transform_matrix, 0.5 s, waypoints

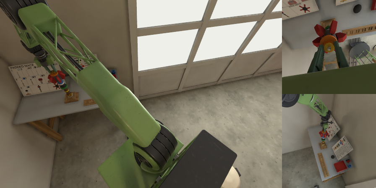R 1010 107 351, 0 0 -100, -47 -88 0, 30. Base. Camera -8 143 1066, 43 -42 -80, -70 -71 0
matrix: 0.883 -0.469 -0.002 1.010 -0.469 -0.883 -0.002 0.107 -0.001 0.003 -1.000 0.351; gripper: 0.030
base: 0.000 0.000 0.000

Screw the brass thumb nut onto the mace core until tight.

matrix: 0.275 -0.961 -0.003 1.011 -0.961 -0.275 0.002 0.107 -0.003 0.003 -1.000 0.349; gripper: 0.024
